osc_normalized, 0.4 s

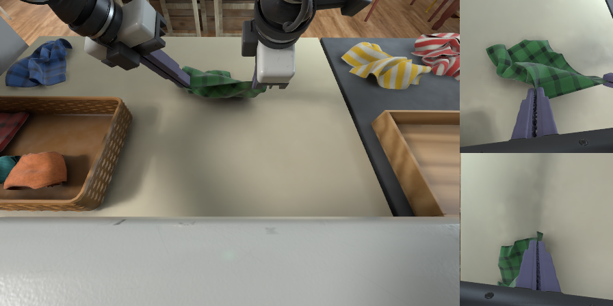R 476 -63 873, 46 0 -89, -89 1 -46, 2. L 491 108 866, 34 -42 -84, -16 -91 39, 3. Base. Head 0 60. Camera 137 0 1145, 50 0 -87, 0 -100 0

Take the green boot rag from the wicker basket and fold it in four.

[-0.298, -0.074, -0.230, 0.002, -0.048, 0.000, 1.00, -0.273, -0.073, -0.205, 0.034, 0.131, 0.020, 0.91, 0.000, 0.000, 0.000, 0.000, 0.000]
